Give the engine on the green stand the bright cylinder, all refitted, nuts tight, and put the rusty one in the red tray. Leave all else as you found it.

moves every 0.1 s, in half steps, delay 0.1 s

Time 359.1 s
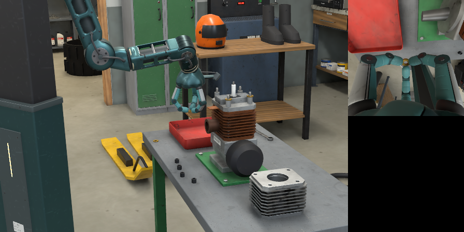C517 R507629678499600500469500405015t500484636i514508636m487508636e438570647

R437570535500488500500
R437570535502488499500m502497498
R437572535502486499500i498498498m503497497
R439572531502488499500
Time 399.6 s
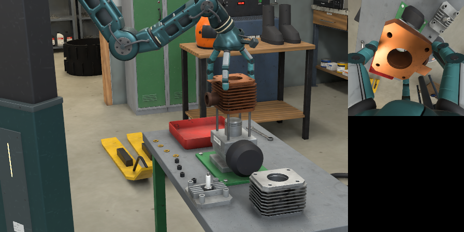C517 R537591639501600499404500472124t500428653i560534653m439535654e460561639

R499456498
R499456498
R499454498
R500454500
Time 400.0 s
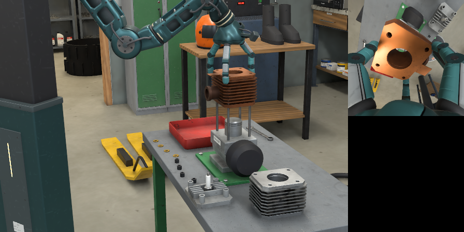C517 R538585639501600500404501472124t500428653i560534653m439535653e462560638

R500452500500500500500
R498450501
R498452501
R497456499
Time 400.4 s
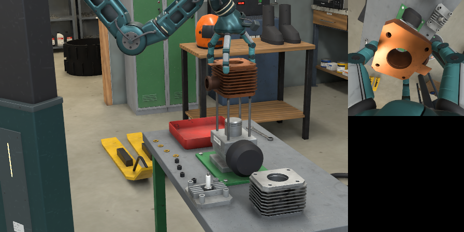C517 R538577639500600499404499472124t500428653i560534653m439535653e466557638

R495470499
R496490500
hold
hold
